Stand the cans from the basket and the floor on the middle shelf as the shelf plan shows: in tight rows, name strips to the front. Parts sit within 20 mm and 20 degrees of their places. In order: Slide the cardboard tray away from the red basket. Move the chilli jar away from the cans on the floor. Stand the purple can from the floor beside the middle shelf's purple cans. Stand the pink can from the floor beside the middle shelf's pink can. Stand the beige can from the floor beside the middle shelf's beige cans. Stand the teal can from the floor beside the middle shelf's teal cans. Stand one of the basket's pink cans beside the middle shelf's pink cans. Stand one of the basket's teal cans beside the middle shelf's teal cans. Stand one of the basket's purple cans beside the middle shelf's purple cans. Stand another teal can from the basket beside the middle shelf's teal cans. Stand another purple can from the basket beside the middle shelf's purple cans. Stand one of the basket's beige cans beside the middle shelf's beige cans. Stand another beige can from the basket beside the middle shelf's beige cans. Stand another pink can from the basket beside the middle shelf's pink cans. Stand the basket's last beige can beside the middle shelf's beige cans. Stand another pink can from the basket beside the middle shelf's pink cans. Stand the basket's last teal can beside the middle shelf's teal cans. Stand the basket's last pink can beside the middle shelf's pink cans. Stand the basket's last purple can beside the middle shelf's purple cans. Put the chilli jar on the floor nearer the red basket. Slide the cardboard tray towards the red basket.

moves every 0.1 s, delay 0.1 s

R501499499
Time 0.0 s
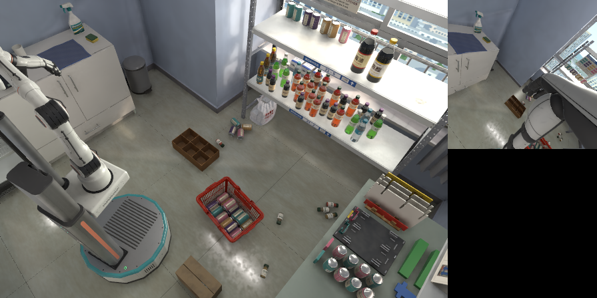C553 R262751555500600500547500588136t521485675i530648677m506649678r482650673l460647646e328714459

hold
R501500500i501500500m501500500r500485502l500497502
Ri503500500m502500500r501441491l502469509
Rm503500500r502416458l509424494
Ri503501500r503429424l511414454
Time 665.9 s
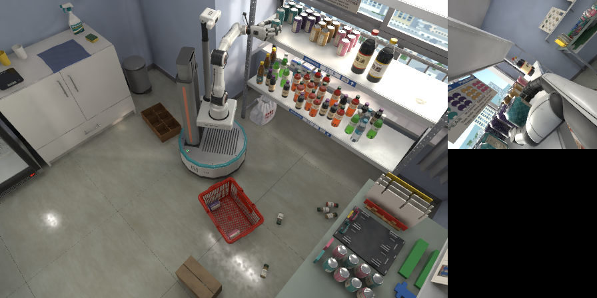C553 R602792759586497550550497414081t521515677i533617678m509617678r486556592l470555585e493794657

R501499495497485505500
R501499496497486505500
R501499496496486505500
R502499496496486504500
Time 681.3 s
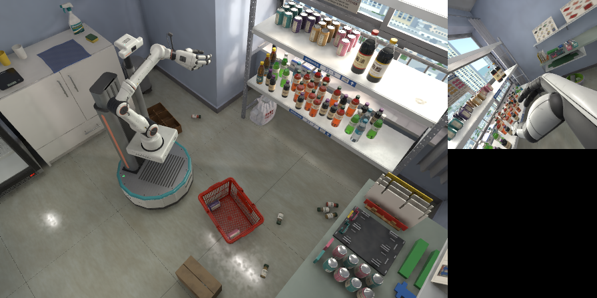C553 R474778647570534562567500425052t521530677i534604678m509603678r486557594l470555585e349802554

B507466494
B509457493
B510450492
B511444491
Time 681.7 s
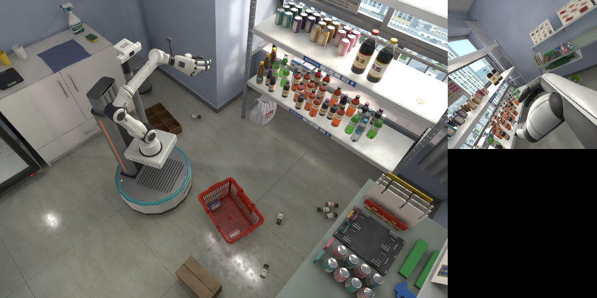C553 R473778628571534561565500424052t521530677i534604678m509603678r486557594l470555585e345802536

B512439490
B513436490
B513435489
B513434489
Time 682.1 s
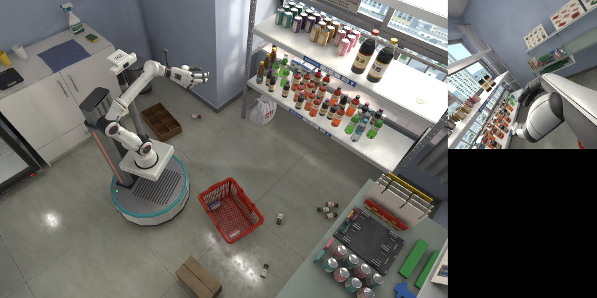C553 R471778598573534559563500422052t521530677i534604678m509603678r486557594l470555585e340802508

B513436489
B513438490
B512443491
B510450492
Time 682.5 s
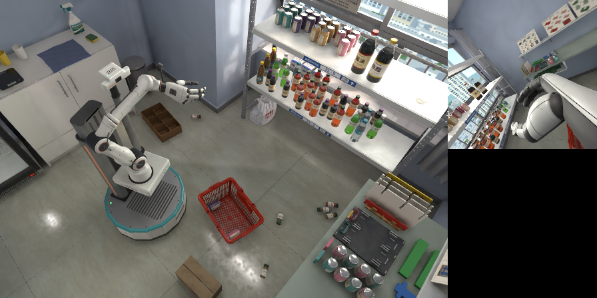C553 R467778565575534557561500420052t521530677i534604678m509603678r486557594l470555585e334802481

B509456493
B507465494
B505475495
B503484497
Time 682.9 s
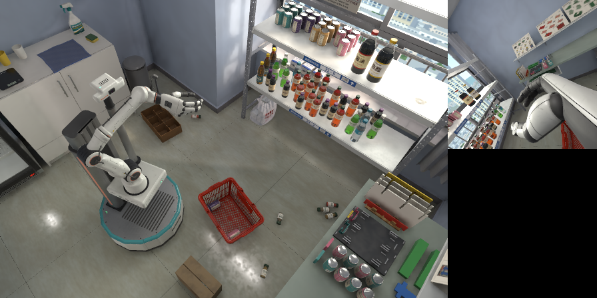C553 R464778545576534555559500419052t521530677i534604678m509603678r486557594l470555585e330802466

B502493499
B508496499
B521493497
B536486494
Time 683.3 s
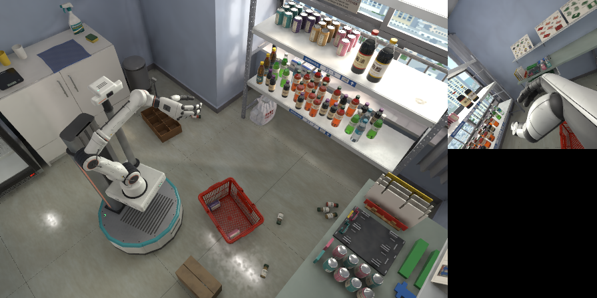C553 R465778541577534555558499419052t521530677i534604678m509603678r486557594l470555585e332802461

B546482492
B551480491
B549480491
B546482492
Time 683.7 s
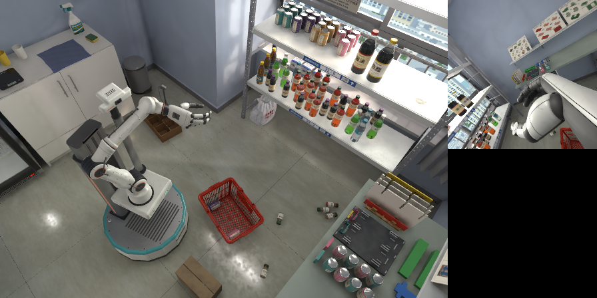C553 R482778522578534553556500417052t521530677i534604678m509603678r486557594l470555585e347802445

B537486493
B523491495
hold
hold
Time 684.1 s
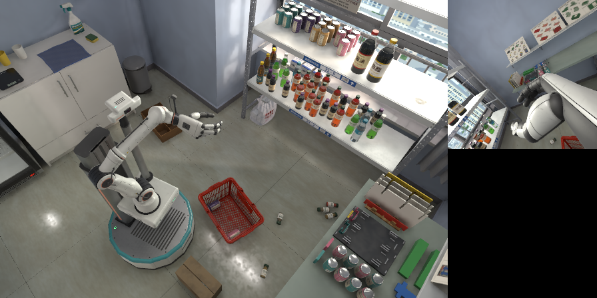C553 R493778508578534552555500417052t521530677i534604678m509603678r486557594l470555585e354802436

hold
hold
hold
hold
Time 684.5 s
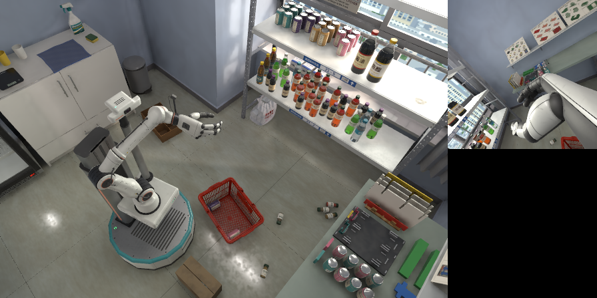C553 R492778509579534551555500416052t521530677i534604678m509603678r486557594l470555585e354802437

R506500502497499499500t500497500i500502500m500503500
R513500506493499498500t500491500i500508500m500508500
R521502509488498497500t500486500i500513500m500513500
R525503511486497496500t500487500i500513499m500513500
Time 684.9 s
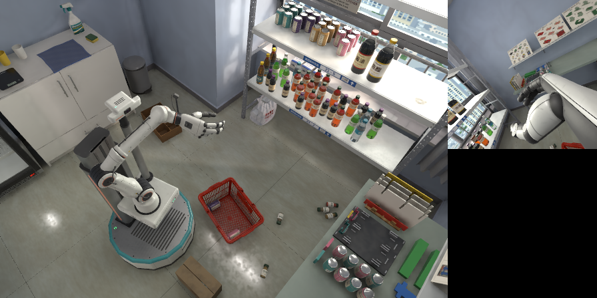C553 R498778511579538549556490418068t521522677i534611679m509611678r486557594l470555585e357800440

R527505512485497496500
R528506512484497496500i500503500
R528508512484496497500
R527509512484496497500
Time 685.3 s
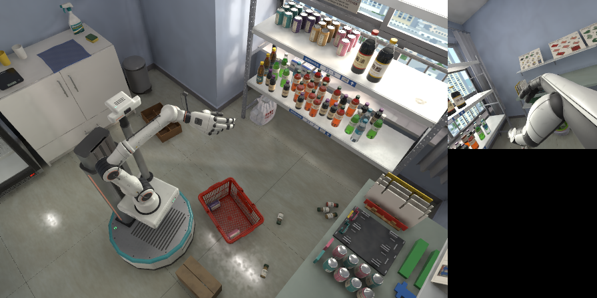C553 R510782516578546543560468427084t521514677i534619678m509619678r486557594l470555585e363797448

R527510511484496496500
R527513510484496497500
R526515509484496498500
R526516510484496497500
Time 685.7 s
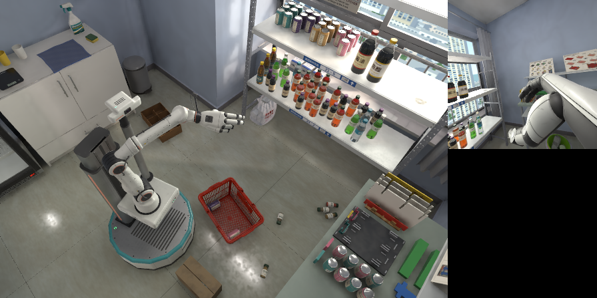C553 R522788521576554536563449441084t521514677i534619678m509619678r486557594l470555585e370795454

R526517509484496497500
R525519508484495498500
R524520507484495499500
R524523507484495499500
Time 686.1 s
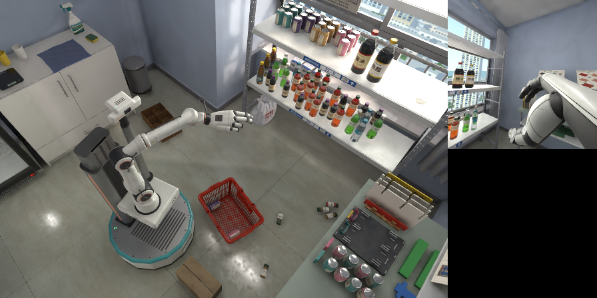C553 R534797525575561526566436461084t521514677i534619678m509619678r486557594l470555585e378794460

R524525507484494499500
R523526505485494500500
R522526504485494500500
R522528504484494500500
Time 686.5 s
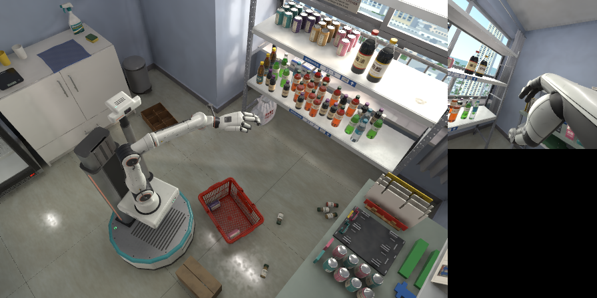C553 R544809527573567517569429484084t521514677i534619678m509619678r486557594l470555585e386794465

R521530504484493500500
R521532502485493500500
R520534501485493501500
R519536500485493502500
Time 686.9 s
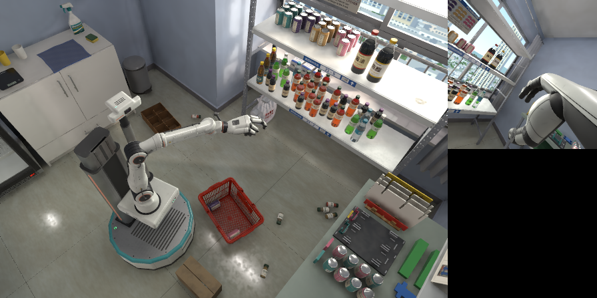C553 R554824528570571507570429509084t521514677i534619678m509619678r486557594l470555585e394795469

R517535499485492502500
R517537498485492502500
R516539498486492502500
R514539497486491502500
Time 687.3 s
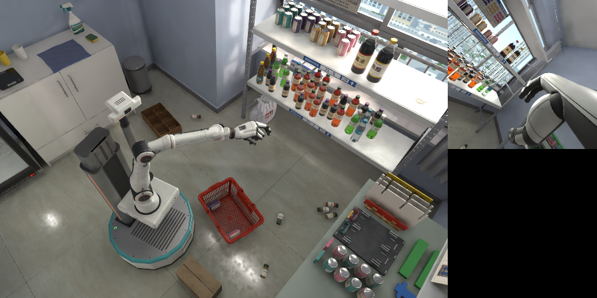C553 R562841527567574499571437533084t521514677i534619678m509619678r486557594l470555585e403798472

R513540495486491503500
R512542494486491503500
R511543493486491504500
R509544492487491504500
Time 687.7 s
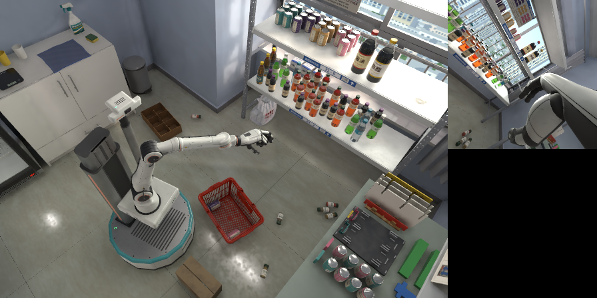C553 R567860524564576491567451555084t521514677i534619678m509619678r486557594l470555585e412801473

R507544490487490504500
R506545490487490505500
R505545489488490505500
R502546488489489505500
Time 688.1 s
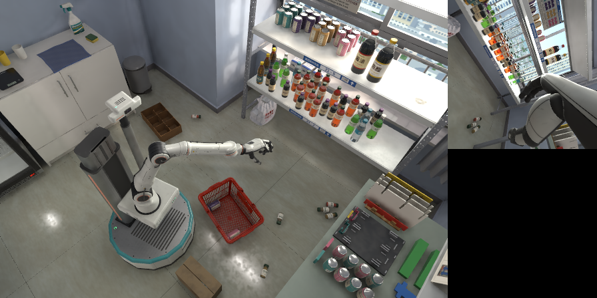C553 R570881520560578484560468573084t521514677i534619678m509619678r486557594l470555585e421805474

R500548486489489505500
R499546486489489505500
R497548485489489506500
R495549484490489507500
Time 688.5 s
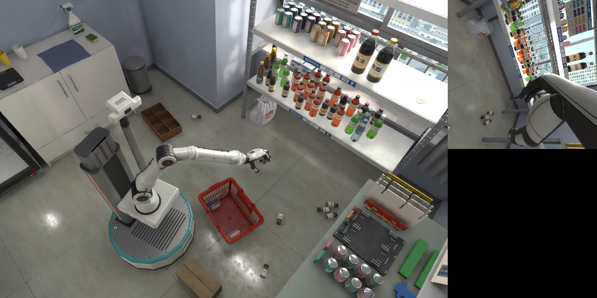C553 R570903513557580480548488587084t521514677i534619678m509619678r486557594l470555585e430810473

R494548483491489506500
R492549482491488506500
R489549482491487507500
R488547482492488507500
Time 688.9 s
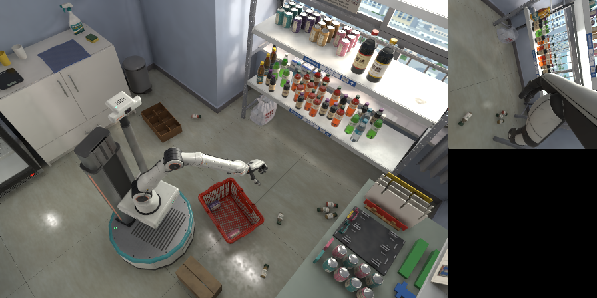C553 R567925506553582478531505595084t521514677i534619678m509619678r486557594l470555585e438816472

R486547480493488508500
R485546480493488508500
R483545480494488507500
R482545480494488507500
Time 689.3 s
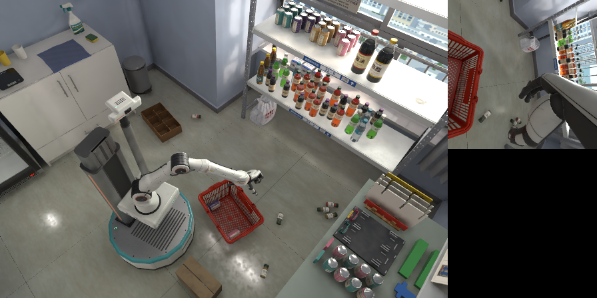C553 R560946497547585479512518598084t521514677i534619678m509619678r486557594l470555585e446824469

R480545480495488508500
R479543480496488508500
R477543480496488508500
R477542480497488508500
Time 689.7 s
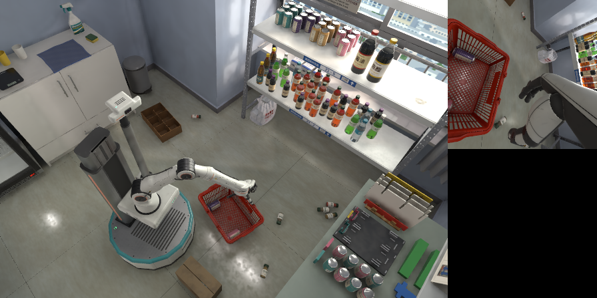C553 R551967488541589481491525596084t521514677i534619678m509619678r486557594l470555585e454833465

R475542480497488508500
R475541479498489508500
R474542480498488508500
R473542480499489508500
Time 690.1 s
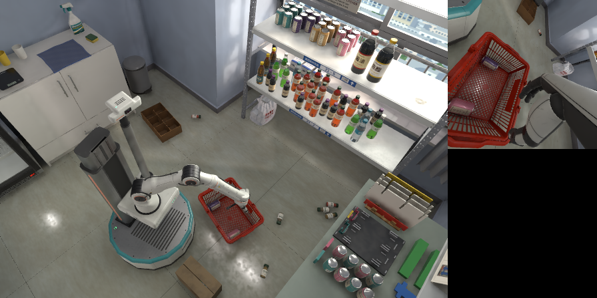C553 R540986480533593485470526592084t521514677i534619678m509619678r486557594l470555585e460844461

R473541481500489508500
R473541481500490507500
R475541483500491506500
R477542484500492506500
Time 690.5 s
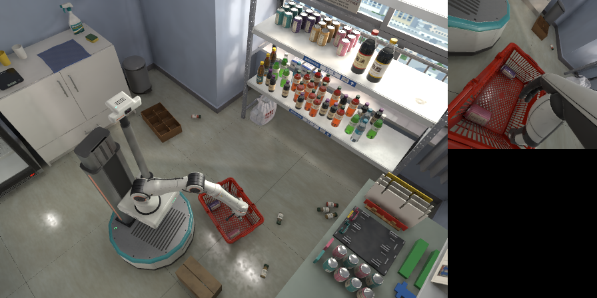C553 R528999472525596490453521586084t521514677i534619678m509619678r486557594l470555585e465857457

R481544486500493505500
R487543489500495503500
R493543491500498502500
R497539493
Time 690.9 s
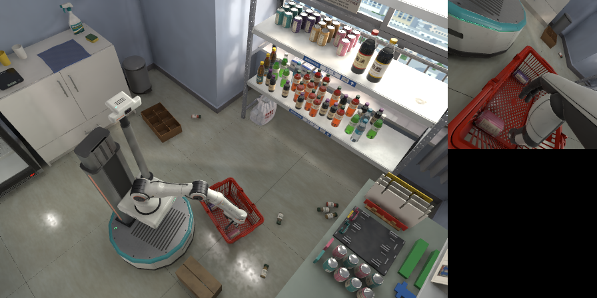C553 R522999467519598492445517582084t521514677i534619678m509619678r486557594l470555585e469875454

R499530496
R500520498
R501509499
R500502499500500499500
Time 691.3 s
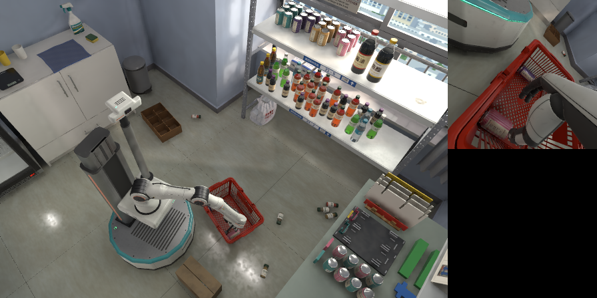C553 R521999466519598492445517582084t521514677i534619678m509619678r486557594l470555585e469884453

hold
hold
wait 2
R500499501
hold
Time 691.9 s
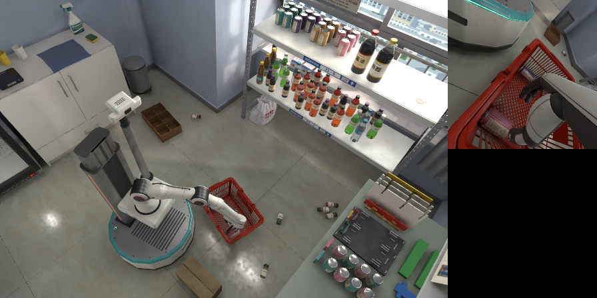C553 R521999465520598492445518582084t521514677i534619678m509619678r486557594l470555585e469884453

R500498501
hold
R500499500
hold
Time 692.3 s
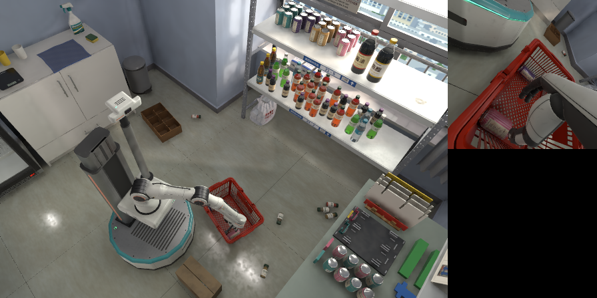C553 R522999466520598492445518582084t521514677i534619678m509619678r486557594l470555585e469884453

R500504499
R500512499
R500521499
R501528498
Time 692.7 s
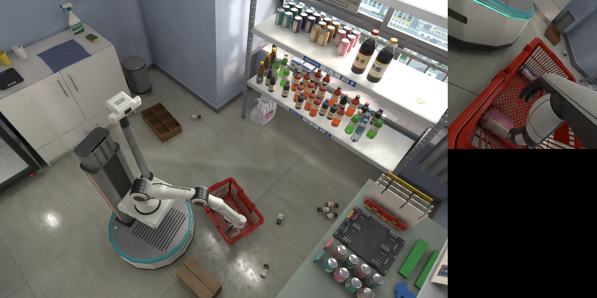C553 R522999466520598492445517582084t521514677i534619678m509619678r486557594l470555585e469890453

R501530498
R500530498
R500527498
R500522498
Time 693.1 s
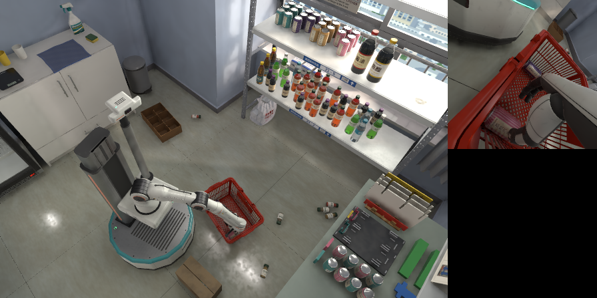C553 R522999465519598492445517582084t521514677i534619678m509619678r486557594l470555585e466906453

R500517499
R500513500
R500511500
R500509500
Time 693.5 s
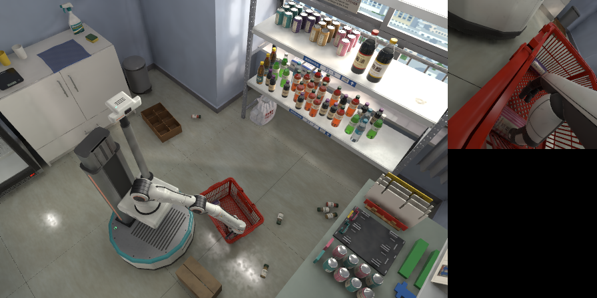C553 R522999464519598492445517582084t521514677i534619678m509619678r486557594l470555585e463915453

R499506502
R496503505
R493501508
R492499510t500504500
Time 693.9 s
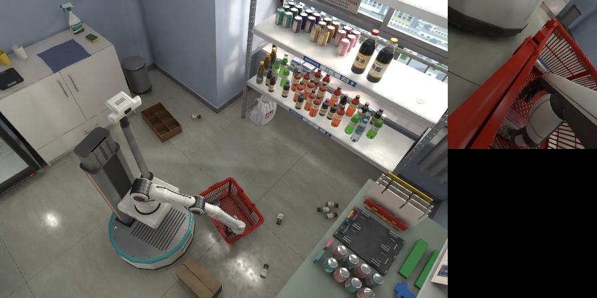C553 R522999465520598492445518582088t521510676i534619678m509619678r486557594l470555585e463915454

R491499512t501506500
R491499512t501507501
R491499511t501508501
R490500511
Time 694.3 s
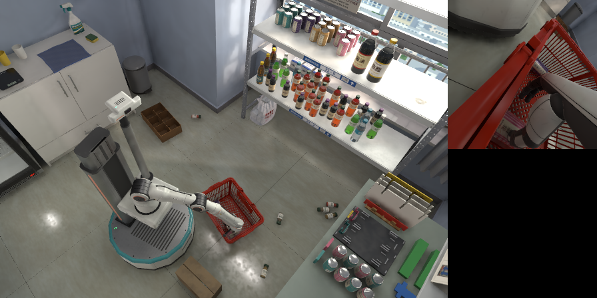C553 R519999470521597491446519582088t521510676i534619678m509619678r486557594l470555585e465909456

R490500511t500508500
R491500510
R493498508t501507500
R495495504
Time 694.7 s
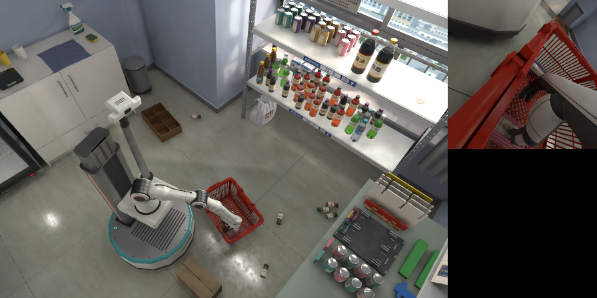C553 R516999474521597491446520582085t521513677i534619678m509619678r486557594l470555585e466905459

R497490500t501505500
R500484497t501501500
R504482491501500499500t500496500
R506487481501500497500t500495500
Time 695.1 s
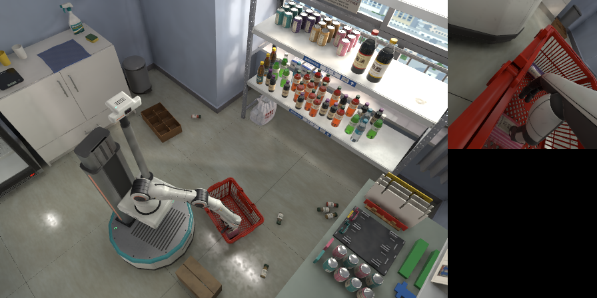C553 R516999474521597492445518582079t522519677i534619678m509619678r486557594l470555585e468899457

R507493477500500496500
R506496481500499497500
R503498488
Rt500499500
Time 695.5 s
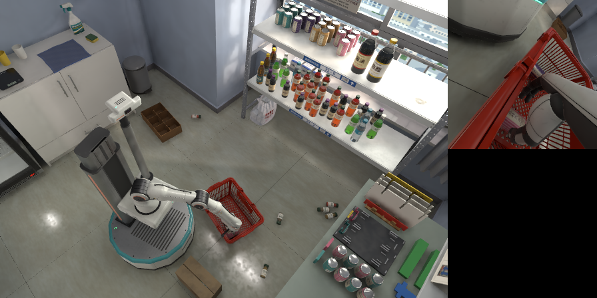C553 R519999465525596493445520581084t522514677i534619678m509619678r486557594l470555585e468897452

hold
hold
R501508498
R501516497
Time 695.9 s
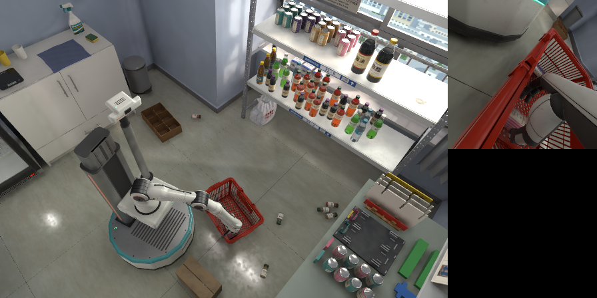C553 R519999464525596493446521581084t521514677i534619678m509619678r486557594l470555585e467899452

R499521496
R501520496
R501518497
R502514498
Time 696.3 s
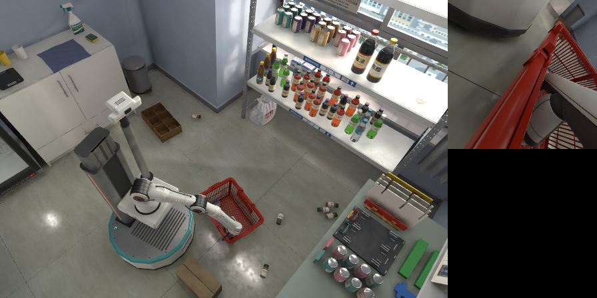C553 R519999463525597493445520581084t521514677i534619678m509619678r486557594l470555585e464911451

R502512498
R501510498t500503500i500498500m500497500
R501509498t500508500i500492500m500492500
R501507499t500512500i500489500m500488500
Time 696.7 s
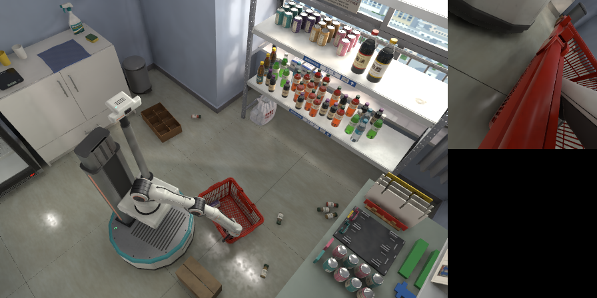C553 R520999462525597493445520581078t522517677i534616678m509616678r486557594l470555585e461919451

R500504499500500499500t500511500i500488500m500488500
Rt500510500i500488500m500488500
Rt500497500i500499500m500501500
Rt500509498i499496499m500496498r500500498l500500498
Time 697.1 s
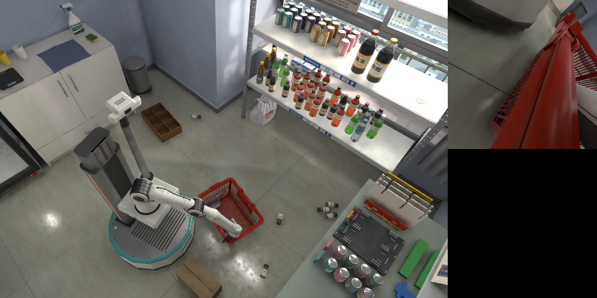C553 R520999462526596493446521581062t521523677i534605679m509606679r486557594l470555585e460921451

Rt501523496i499491498m499491497r500500496l501500496
Rt502532493i498486497m499485496r500500496
Ri498485497r500500496l501501496
Rt502531493i498483496m500483495r500500496l501501496
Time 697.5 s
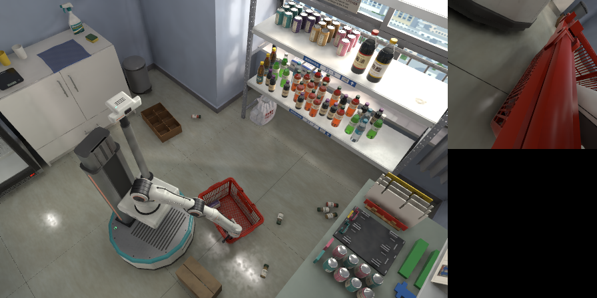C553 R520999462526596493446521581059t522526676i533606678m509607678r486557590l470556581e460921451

Ri499483497r500500496
Rm500483496r500501496l500501497
R500497501r500501496l500501497
R499491501
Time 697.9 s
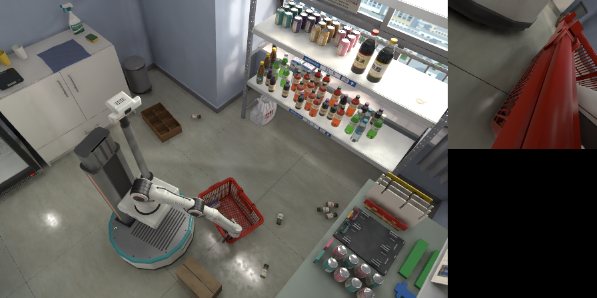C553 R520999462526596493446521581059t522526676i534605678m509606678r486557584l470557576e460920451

R499484502r500501496l500501497
R499478503
R498472504
R498463506r499502499l500501498
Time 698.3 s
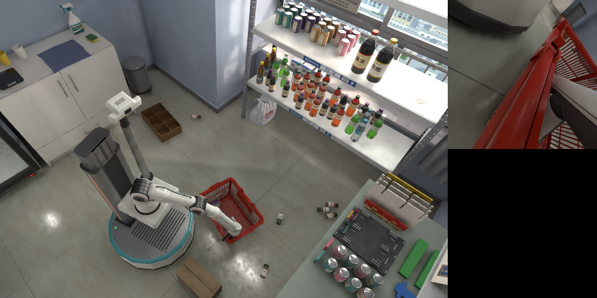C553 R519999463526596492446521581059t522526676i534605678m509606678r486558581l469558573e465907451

R499454508
R499447510
R498444510r500502499
R498446510
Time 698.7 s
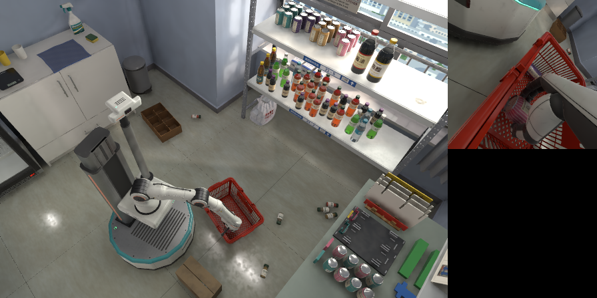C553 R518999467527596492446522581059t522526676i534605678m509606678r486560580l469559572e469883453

R500448509
R505451506501499499500
R509453501501497496500
R514454496502496494500
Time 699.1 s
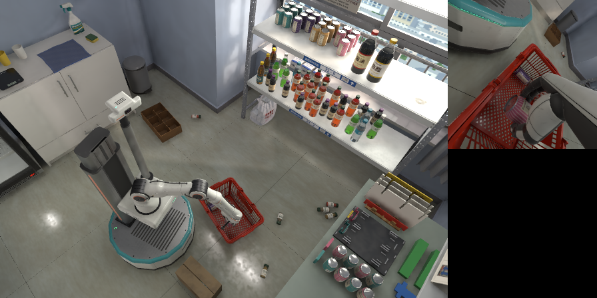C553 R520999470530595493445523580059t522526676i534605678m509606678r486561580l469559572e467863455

R519455493502495492500
R522456490502494491500
R523455487501493489500
R523456485501493488500
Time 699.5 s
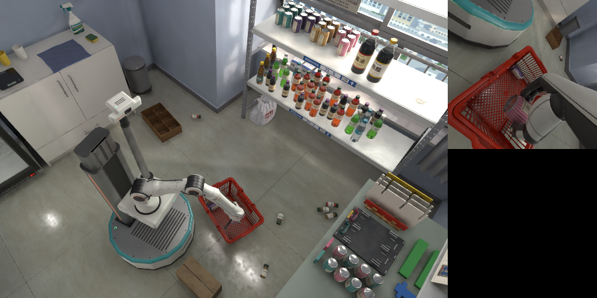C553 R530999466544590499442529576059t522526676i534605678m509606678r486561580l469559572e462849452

R524456484501493488500
R524456482500493488500
R524456481499493487500
R523455480499492486500
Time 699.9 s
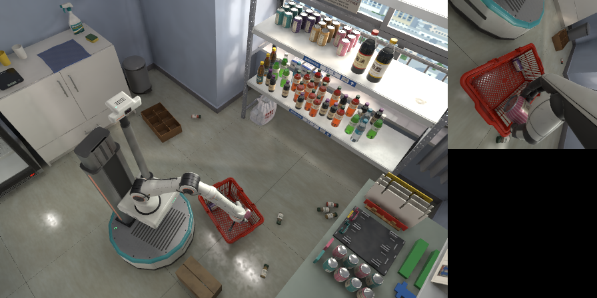C553 R542980458560580505440541569059t522526676i534605678m509606678r486561580l469559572e456838449

R522455480499492486500
R520455479498492486500
R520454478497492486500
R519454477496493486500
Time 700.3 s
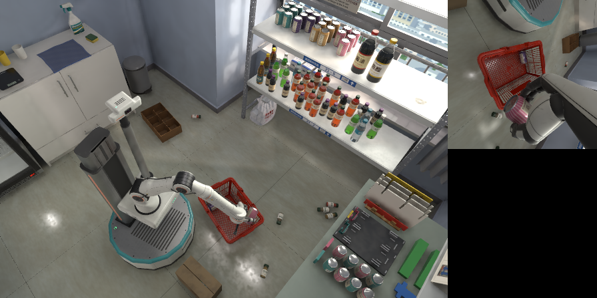C553 R552959450574566511442555560059t522526676i534605678m509606678r486561580l469559572e449829445

R516455477496493486500
R515453476496493485500
R513453476495493486500
R512453476494493486500
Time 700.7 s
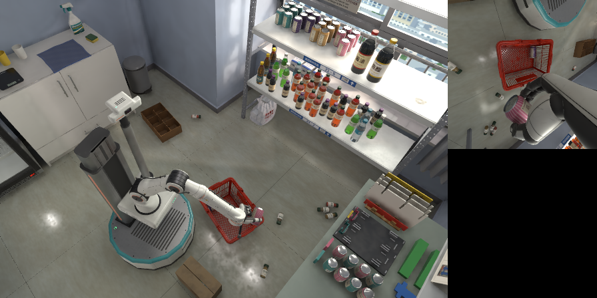C553 R559939439585550516449571549059t522526676i534605678m509606678r486561580l469559572e442821443

R511453476494493486500
R509452476493493486500
R507451475492493486500
R505452476492493486500
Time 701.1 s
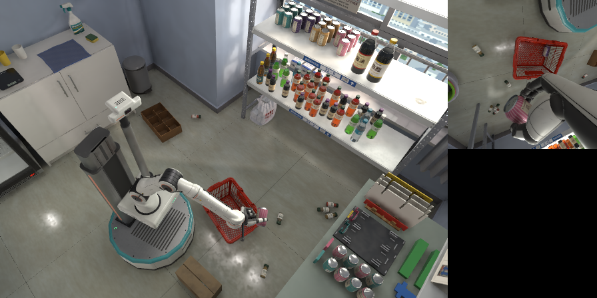C553 R564917429592534522460585535059t522526676i534605678m509606678r486561580l469559572e434815441

R504452476491494487500
R502452478491494487500
R500452478491494487500
R498453478490494487500
